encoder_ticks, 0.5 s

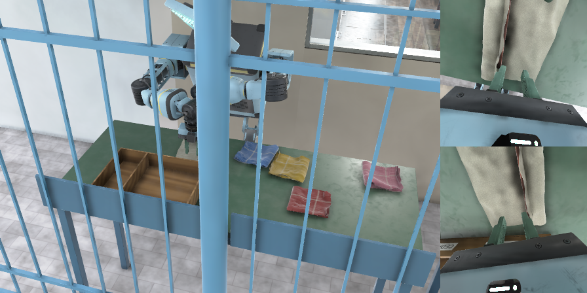R joints 118 8 -81 78 85 -102 -118, 541 -12 52, -2 -7 -100, -12 99 -6, 34. L joints 136 11 -101 109 97 -76 103, 413 -28 53, 8 -5 -100, 12 -99 6, 34. Torso joints 345. Base. Camera 2002 533 1170, -79 -23 -58, -28 96 0
3390,2144,1128,2933,3012,889,706,34,3600,2171,904,3287,3151,1185,3224,34,345,0,0,2048

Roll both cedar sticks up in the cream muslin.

3377,2202,1146,2977,3016,900,691,37,3596,2107,908,3220,3165,1161,3218,37,345,0,0,2048
